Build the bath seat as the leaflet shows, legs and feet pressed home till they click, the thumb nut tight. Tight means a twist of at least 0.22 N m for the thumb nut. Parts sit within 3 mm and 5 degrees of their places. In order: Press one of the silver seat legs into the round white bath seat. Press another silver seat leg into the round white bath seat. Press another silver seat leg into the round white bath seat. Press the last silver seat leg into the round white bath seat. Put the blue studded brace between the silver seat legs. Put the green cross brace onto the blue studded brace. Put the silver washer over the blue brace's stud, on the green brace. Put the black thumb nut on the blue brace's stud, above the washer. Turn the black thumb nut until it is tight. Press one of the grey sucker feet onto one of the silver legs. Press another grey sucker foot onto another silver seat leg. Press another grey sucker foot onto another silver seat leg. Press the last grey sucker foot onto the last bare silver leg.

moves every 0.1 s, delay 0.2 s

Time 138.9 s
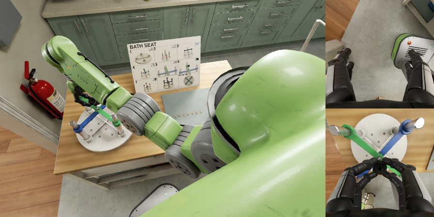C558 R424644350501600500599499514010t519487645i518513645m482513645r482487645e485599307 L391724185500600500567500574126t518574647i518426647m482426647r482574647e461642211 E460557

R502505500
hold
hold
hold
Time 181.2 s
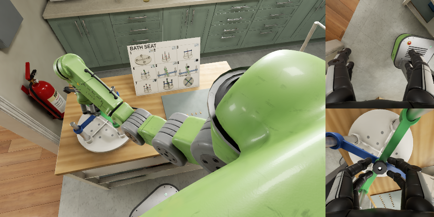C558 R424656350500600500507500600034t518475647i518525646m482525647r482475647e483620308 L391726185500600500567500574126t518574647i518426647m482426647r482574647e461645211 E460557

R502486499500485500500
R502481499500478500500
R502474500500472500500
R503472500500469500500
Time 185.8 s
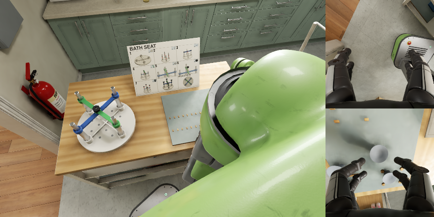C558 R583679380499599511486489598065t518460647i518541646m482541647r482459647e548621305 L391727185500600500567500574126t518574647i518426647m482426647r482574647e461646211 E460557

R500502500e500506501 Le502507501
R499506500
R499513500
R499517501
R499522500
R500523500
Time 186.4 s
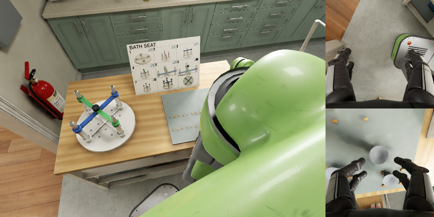C558 R583681380499599511486489598065t518460647i518541646m482541647r482459647e548622306 L391725185500600500567500574126t518574647i518426647m482426647r482574647e461646212 E460557

R500521499
R500518499
R500512499
R500507499
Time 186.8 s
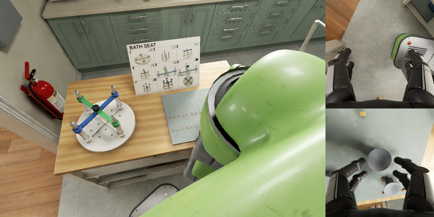C558 R583689381498599510486489598065t518460647i518541646m482541647r482459647e548625306 L391725185500600500567500574126t518574647i518426647m482426647r482574647e461646212 E460557

hold
hold
hold
R500500499t500506500i500494500m500494500r500506500
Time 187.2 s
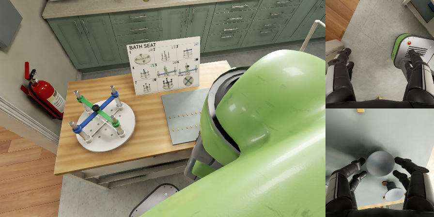C558 R583693381498599511486489598065t518460647i518541646m482541647r482459647e548626306 L391725185500600500567500574126t518574647i518426647m482426647r482574647e461646212 E460557

Rt500511500i500489500m500489500r500511500
Rt500512500i500488500m500488500r500512500
Rt500513500i500488500m500488500r500512500
Rt500513500i500488500m500488500r500512500
Rt500513500i500488500m500487500r500512500
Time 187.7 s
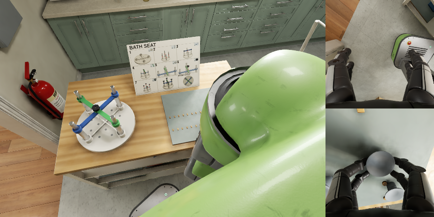C558 R583693381498599511486489598044t518471647i518531647m482531647r482469647e548626306 L391725185500600500567500574126t518574647i518426647m482426647r482574647e461646212 E460557

Rt500506500i500488500m500488500r500513500
Rt500506497i500492497m500493497r500507497
Rt500517492i500476490m500481491r500519491
Rt500528486i500463480m500471482r500529482
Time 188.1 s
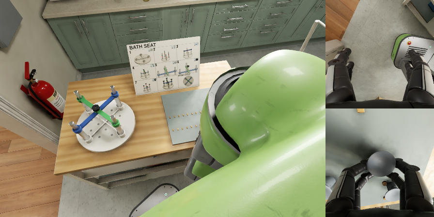C558 R583693381499599511486489598027t518480648i518523648m482518647r482482647e548626306 L391725185500600500567500574126t518574647i518426647m482426647r482574647e461646212 E460557

Rt500529484i500461478m500472482r500528482
Rt500531485i500459478m500477486r500523486
Rt500530485
hold
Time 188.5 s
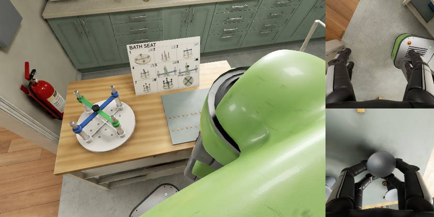C558 R583693381499599511486489598023t518483646i518521646m482505641r482495640e548626306 L391725185500600500567500574126t518574647i518426647m482426647r482574647e461646212 E460557

hold
R500494499
R500487499
R499475499
R497466499
R489462498500499500500
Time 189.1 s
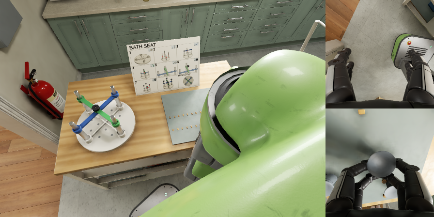C558 R583690381499599511486489598023t518483646i518521646m482505641r482495640e548625305 L391725185500600500567500574126t518574647i518426647m482426647r482574647e461646211 E460557

R478462497500498501500
R462468496500496501500
R450475496499495500500
R441480496499494500500
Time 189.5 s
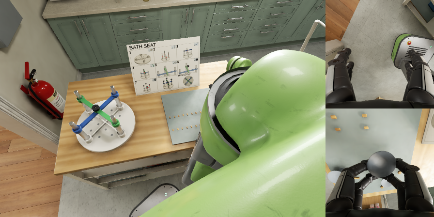C558 R574673380498599512483488598023t518483646i518521646m482505641r482495640e544622303 L391725185500600500567500574126t518574647i518426647m482426647r482574647e461646212 E460557

R438481496499494501500e481494489 Le500501500
R438482496499493501500e482494491
R437482495499493501500e484495494
R437482495500493501500e485494495 Le500500500
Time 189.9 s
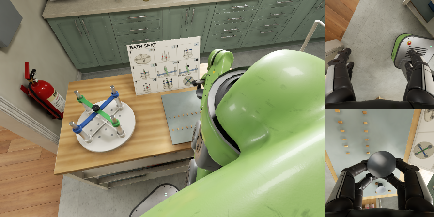C558 R550665378498599511475489596023t518483646i518521646m482505641r482495640e537620298 L391725185500600500567500574126t518574647i518426647m482426647r482574647e461646212 E460557

R438482495500494501500
R438482495499494501500
R437481496499493501500
R438481496500493501500
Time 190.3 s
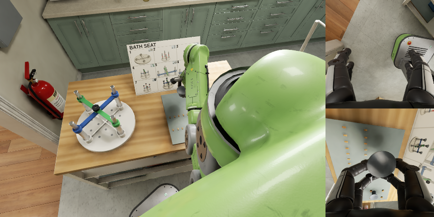C558 R527659377497599511467489594023t518483646i518521646m482505641r482495640e532619296 L391725185500600500567500574126t518574647i518426647m482426647r482574647e461646212 E460557

R439480496500494501500
R439480495500494501500
R438480496500494500500
R439480496500493500500
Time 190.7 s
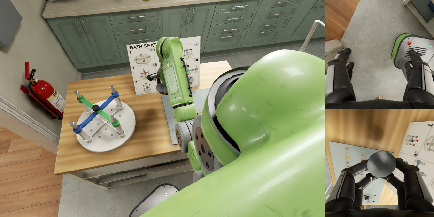C558 R502651376496599510459489590023t518483646i518521646m482505641r482495640e525615299 L391725185500600500567500574126t518574647i518426647m482426647r482574647e461646212 E460557

R439480495501493500500e475483513 Le501500500
R439480495501494501500
R440480495500494501500
R440480496500494501500
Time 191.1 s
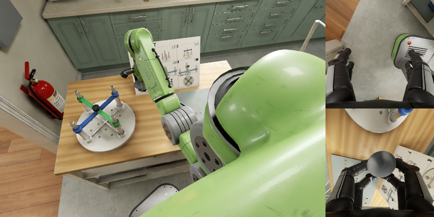C558 R476643374496599510450489586023t518483646i518521646m482505641r482495640e515610304 L391725185500600500567500574126t518574647i518426647m482426647r482574647e462646212 E460557

R439483496501494501500
R438487497501495501500
R438491496500496501500
R438495496500497501500
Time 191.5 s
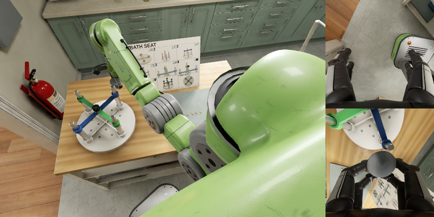C558 R450636372496599510443489582023t518483646i518521646m482505641r482495640e502603311 L391725185500600500567500574126t518574647i518426647m482426647r482574647e462646212 E460557

R438498497500498502500
R438500497500498502500e461480510
R440501497e462477508 Le500500500
R450504497501498503500e469478506
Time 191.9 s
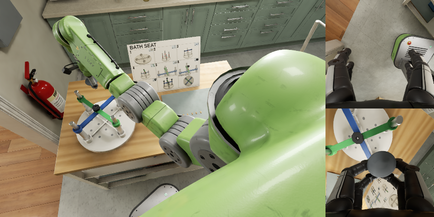C558 R424635371496600509440491580023t518483646i518521646m482505641r482495640e485596316 L391725185500600500567500574126t518574647i518426647m482426647r482574647e462646212 E460557

R461506498e476483504 Le500499500
R477508499
R490507500
R499505501
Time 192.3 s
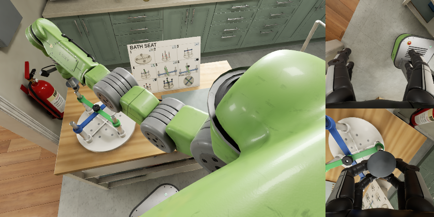C558 R405637370495600508439490578023t518483646i518521646m482505641r482495640e471586319 L392725185500600500567500574126t518574647i518426647m482426647r482574647e462646212 E460557

hold
hold
hold
hold
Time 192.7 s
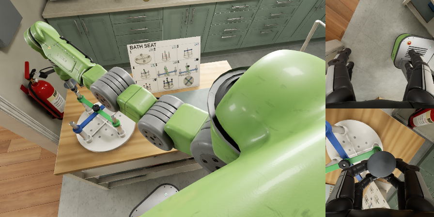C558 R403638370493599509439489578023t518483646i518521646m482505641r482495640e469585319 L391725185500600500567500574126t518574647i518426647m482426647r482574647e462646212 E460557

hold
Rt500529486i500459477
R503499500
hold
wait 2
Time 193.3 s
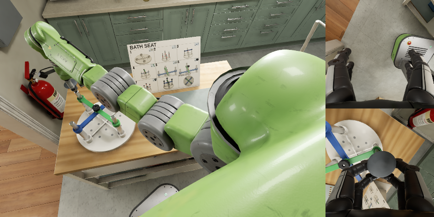C558 R403638370493599509439489578023t518483646i518521646m482505641r482495640e470586319 L391725185500600500567500574126t518574647i518426647m482426647r482574647e462646212 E460557

R502500499
R502501498
R502502498499500500500
R502502498
R502502498
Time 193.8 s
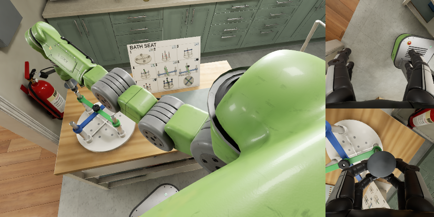C558 R403639370493599509439489578023t518483646i518521646m482505641r482495640e470586319 L391725185500600500567500574126t518574647i518426647m482426647r482574647e462646212 E460557

R502503498
R502503498
R502503498
R502504499
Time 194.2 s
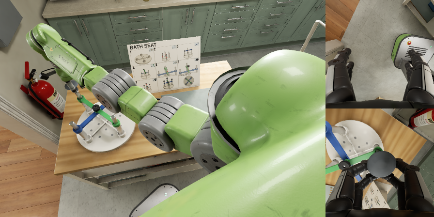C558 R403640369493599508439489579023t518483646i518521646m482505641r482495640e470587319 L391725185500600500567500574126t518574647i518426647m482426647r482574647e462646212 E460557

R502504499
R502504499
R502504500
R502505500
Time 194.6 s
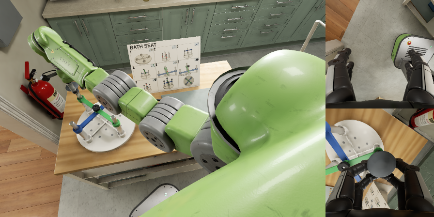C558 R403642369493599508439489579023t518483646i518521646m482505641r482495640e470588319 L391725185500600500567500574126t518574647i518426647m482426647r482574647e462646212 E460557

R502506499
R501505499
R502505499
R502504499
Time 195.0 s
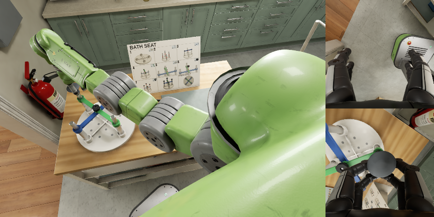C558 R403645369493599508439489579023t518483646i518521646m482505641r482495640e470589318 L391725185500600500567500574126t518574647i518426647m482426647r482574647e462646212 E460557

R502504499
R502504499
R502505499
R502506499
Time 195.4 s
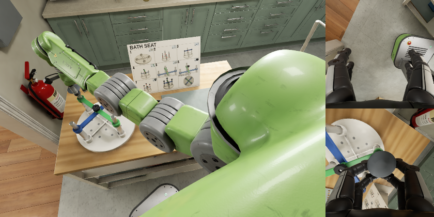C558 R403646369493599508439489579023t518483646i518522646m482505641r482495640e470590318 L391725185500600500567500574126t518574647i518426647m482426647r482574647e462646212 E460557

R502507499
R502509499
R502511499
R501500500500500500500
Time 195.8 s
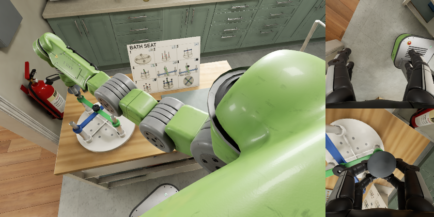C558 R403647369492599508439489579023t518483646i518522646m482505641r482495640e470591319 L391725185500600500567500574126t518574647i518426647m482426647r482574647e462646212 E460557

R501500499500500499500
hold
hold
hold
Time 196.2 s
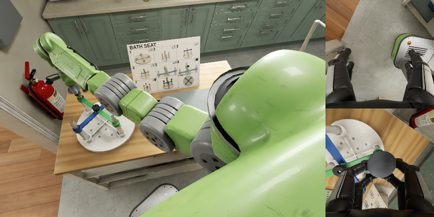C558 R403647369492599508439489579022t518483646i518521646m482505641r482495640e470590319 L391725185500600500567500574126t518574647i518426647m482426647r482574647e462646212 E460557

hold
R502499499500499499500
R502498499
hold
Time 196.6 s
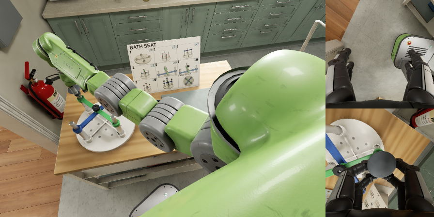C558 R403647369493599508439489579023t518483646i518521646m482505641r482495640e470590319 L391725185500600500567500574126t518574647i518426647m482426647r482574647e462646212 E460557

R502497498500500500500
hold
hold
hold
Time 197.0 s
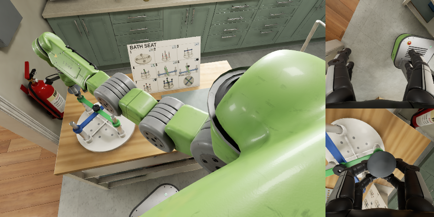C558 R403647369494599508439490578023t518483646i518522646m482505641r482495640e470590318 L391725185500600500567500574126t518574647i518426647m482426647r482574647e462646211 E460557

R502499499t500515494i500477491m500488494r500512494
Rt500501500i500499500m500499500r500501500
R502500499t500499500i500501500m500501500r500499500
Rt500498500i500501500m500501500r500499500
Rm500501500r500499500
Rt500497500i500501500m500502500r500498500
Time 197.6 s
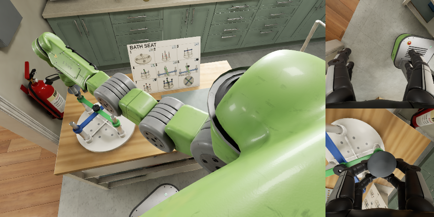C558 R403647369494599508439490578026t518482647i518524646m482506642r482493642e470590319 L391725185500600500567500574126t518574647i518426647m482426647r482574647e462646212 E460557

Rt500492500i500508500m500513503r500487503
Rt500487500i500515500m500522504r500478504
Rt500483500i500517500m500527504r500474504
Rt500486500i500513500m500522502r500478502
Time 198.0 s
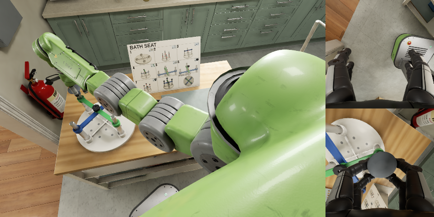C558 R403647369494599508439490578038t518475647i518529646m482514643r482486643e470590319 L391725185500600500567500574126t518574647i518426647m482426647r482574647e462646212 E460557

Ri500506500m500514501r500486501
Ri500501500m500507500
Ri500499500m500504500r500496500
hold
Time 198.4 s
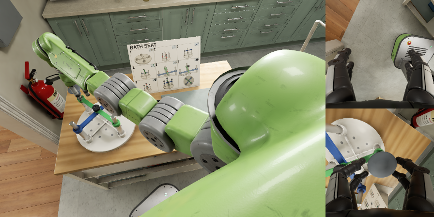C558 R403647369494599508439490578068t518459647i518543647m482539646r482461646e470590319 L391725185500600500567500574126t518574647i518426647m482426647r482574647e462646212 E460557

Ri500499500
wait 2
R502493499
R502486499
R503475500
R507469500
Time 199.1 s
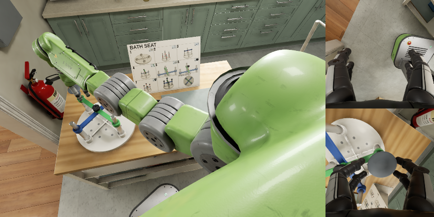C558 R403646369494599508439490578067t518459647i518542647m482541646r482459646e470590319 L391725185500600500567500574126t518574647i518426647m482426647r482574647e462646212 E460557

R517468502500501500500
R529475504499502500500i500499500
R545487507499504500500
R558499509499504499500
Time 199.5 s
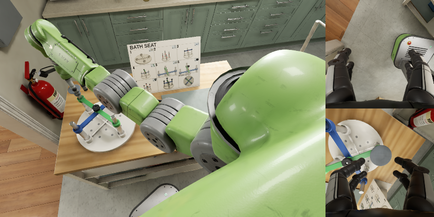C558 R406635369493599508439489578067t518459647i518542647m482541646r482459646e472587319 L391725185500600500567500574126t518574647i518426647m482426647r482574647e462646212 E460557

R566507510499504499500r500501500
R567509510498505499500e540517495 Le500500499
R567511509498505499500
R567513509499504498500
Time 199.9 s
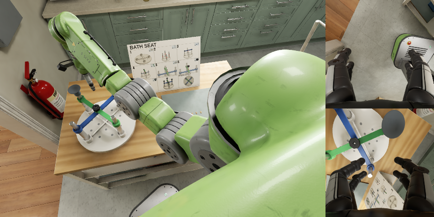C558 R427633373493599508443489582067t518459647i518541647m482541646r482459646e485595318 L391725185500600500567500574126t518574647i518426647m482426647r482574647e462646212 E460557

R568514508499503498500
R567515508499502499500
R567516508500502499500
R567517507500502499500
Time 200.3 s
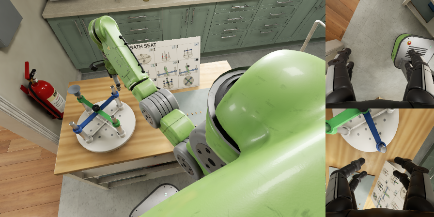C558 R454638376493600507448490585067t518459647i518541647m482541646r482459646e501603314 L391725185500600500567500574126t518574647i518426647m482426647r482574647e462646212 E460557

R567517506499502499500e531510490
R567516506499502499500e528508491
R567516507500502499500e526508492
R566516507500502499500e524508493
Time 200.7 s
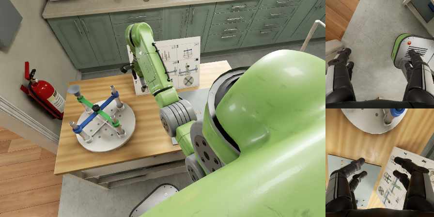C558 R484645380493599507450490586067t518459647i518541647m482541646r482459646e518610308 L391725185500600500567500574126t518574647i518426647m482426647r482574647e461646212 E460557

R566516507500502499500e522507495
R566516506500502499500e521506497
R566516506500502499500e520505498
R566515506501502499500e519504501
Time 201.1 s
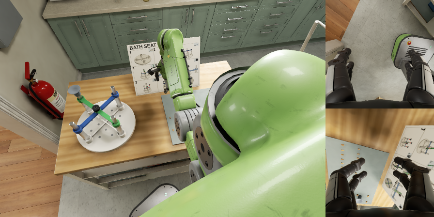C558 R508651383493599508452490587067t518459647i518541647m482541646r482459646e525613306 L391725185500600500567500574126t518574647i518426647m482426647r482574647e461646212 E460557

R566515507501502499500e519503503
R566514507501502499500
R566514506500502499500
R565514506500502499500
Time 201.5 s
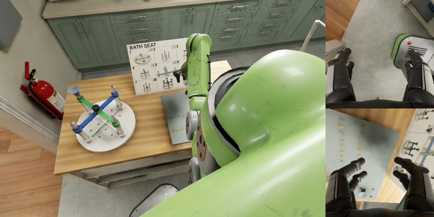C558 R538658386494599508455490589067t518459647i518541647m482541646r482459646e536614307 L391725185500600500567500574126t518574647i518426647m482426647r482574647e461646212 E460557

R565514507501502499500
R565514507501502499500
R566514507501502499500
R566514507501502499500
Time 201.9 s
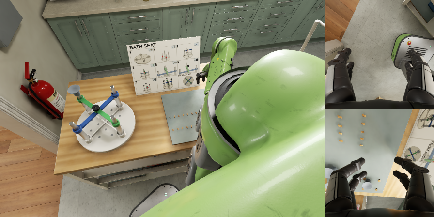C558 R565664389494599508457490590067t518459647i518541647m482541646r482459646e546614313 L391725185500600500567500574126t518574647i518426647m482426647r482574647e461646212 E460557

R564514506501502499500
R561514506502502499500
R551515505
R538514504501501499500
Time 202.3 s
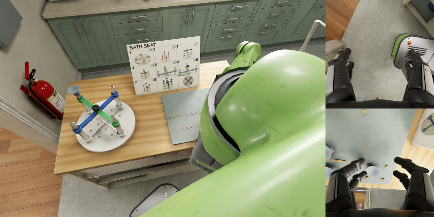C558 R592670392494599508460490591067t518459647i518541647m482541646r482459646e559611321 L391725185500600500567500574126t518574647i518426647m482426647r482574647e461646211 E460557

R522511502501501499500
R510508501
R502504500
hold
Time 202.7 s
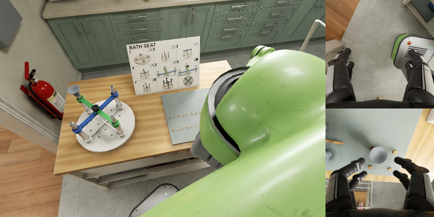C558 R605676394494599509461489591067t518459647i518541647m482541646r482459646e566608324 L390725185500600500567500574126t518574647i518426647m482426647r482574647e460646211 E460557

hold
hold
hold
R500499499
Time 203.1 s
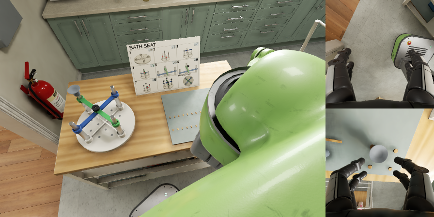C558 R606677394495599510461489591067t518459647i518541647m482541646r482459646e566609324 L391725185500600500567500574126t518574647i518426647m482426647r482574647e461646211 E460557

R499499498
hold
hold
R499498499
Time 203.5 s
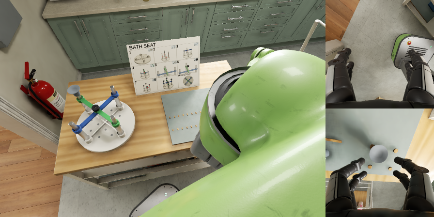C558 R606677394495599510461489591067t518459647i518541647m482541646r482459646e566609324 L391725185500600500567500574126t518574647i518426647m482426647r482574647e461646211 E460557

hold
hold
R500503499
R499507499
R499512499
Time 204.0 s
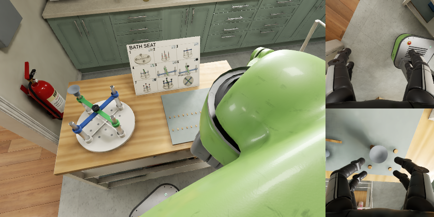C558 R606677394495599510461489591067t518459647i518541647m482541646r482459646e566609324 L391725185500600500567500574126t518574647i518426647m482426647r482574647e461646211 E460557

R498517499e500502501
R499521499500500499500e500502502
R499522499
R500520499
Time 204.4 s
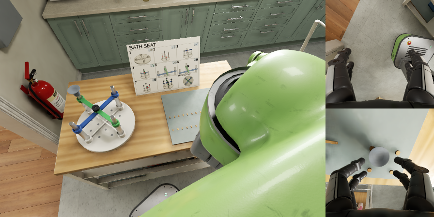C558 R606685394495599510461489591067t518459647i518541647m482541646r482459646e566610325 L391725185500600500567500574126t518574647i518426647m482426647r482574647e461646211 E460557

R500517499
R500511499
R499506499
R499502499
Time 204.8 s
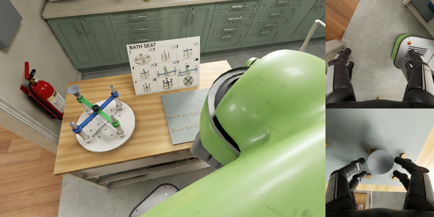C558 R606692394496599509461490591067t518459647i518541647m482541646r482459646e567611326 L391725185500600500567500574126t518574647i518426647m482426647r482574647e461646211 E460557

hold
R500499499
Rt500503500i500497500m500497500r500503500
Rt500508500i500492500m500492500r500508500
Rt500512500i500488500m500488500r500512500
